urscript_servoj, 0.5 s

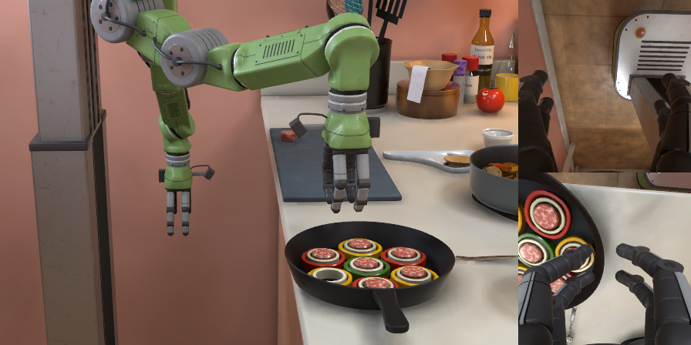R joints 37 -22 78 51 50 -135 -83, 398 -442 994, 0 -1 -100, -9 100 -1, 27, tips 19 -22 146, 18 21 147, -18 21 147, -18 -21 147. L joints 86 -62 64 44 14 -53 18, 86 283 679, 0 0 -100, 0 -100 0, 126, tips 18 74 147, 18 -74 147, -18 -74 147, -18 74 147. Torso joints 828. Base. Camera 211 -1710 1455, 4 95 -31, 100 -4 0
servoj([0.6526, -0.3870, 1.3613, 0.8832, 0.8667, -2.3475, -1.4472]) # right
rq_move(200) # right
set_thumb([0.019, -0.022, 0.146]) # right
set_index([0.018, 0.021, 0.147]) # right
set_middle([-0.018, 0.021, 0.147]) # right
set_ring([-0.018, -0.021, 0.147]) # right
servoj([1.5075, -1.0863, 1.1194, 0.7649, 0.2443, -0.9302, 0.3092]) # left
rq_move(0) # left
set_thumb([0.018, 0.074, 0.147]) # left
set_index([0.018, -0.074, 0.147]) # left
set_middle([-0.018, -0.074, 0.147]) # left
set_ring([-0.018, 0.074, 0.147]) # left
set_torso([0.828])
set_base([0.000, 0.000, 0.0000])

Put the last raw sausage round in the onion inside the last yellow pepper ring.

servoj([0.3280, -0.5336, 1.4767, 0.8950, 0.8540, -2.3211, -1.1389]) # right
set_ring([-0.018, -0.022, 0.146]) # right
set_base([0.000, 0.000, -0.0001])
